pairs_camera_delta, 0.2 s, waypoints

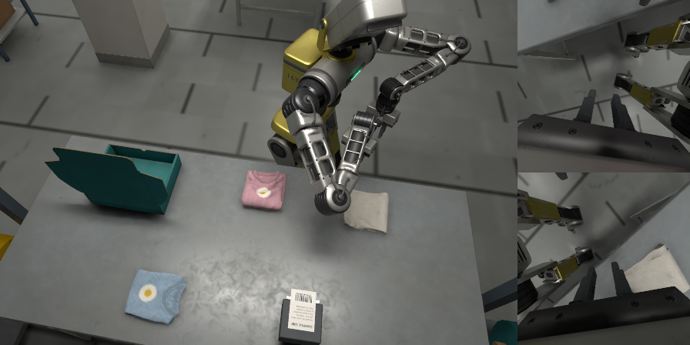R 359 -56 1346, 12 51 85, 77 49 -40, 29. L 452 -155 1410, -1 63 77, -78 -49 39, 29. Base. Camera 1207, 0 -54 -84

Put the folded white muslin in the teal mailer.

R: position x=+0 y=+0 z=+0 rotation rx=+0.1 ry=+0.0 rz=+0.0 | L: position x=+0 y=+0 z=+0 rotation rx=-0.3 ry=-0.2 rz=-0.5 | base forward=+3 left=+0 turn_left=-1.8
